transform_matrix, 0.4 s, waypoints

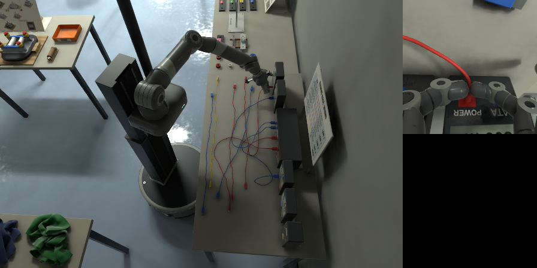R 466 638 43, 39 26 -88, -44 90 7, 0, tips 0 -14 157, 30 102 173, 0 9 159, -30 98 175. Base. Camera 731 -588 1507, -30 42 -86, 89 45 -8
matrix: -0.809 -0.438 0.391 0.466 -0.358 0.896 0.262 0.638 -0.466 0.072 -0.882 0.043; gripper: 0.000; thumb: 0.000 -0.014 0.157; index: 0.030 0.102 0.173; middle: 0.000 0.009 0.159; ring: -0.030 0.098 0.175
base: 0.000 0.000 0.000

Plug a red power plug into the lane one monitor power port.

matrix: -0.807 -0.441 0.393 0.459 -0.360 0.894 0.265 0.637 -0.469 0.073 -0.880 0.052; gripper: 0.023; thumb: 0.000 -0.025 0.159; index: 0.030 0.123 0.159; middle: 0.000 0.023 0.160; ring: -0.030 0.122 0.159
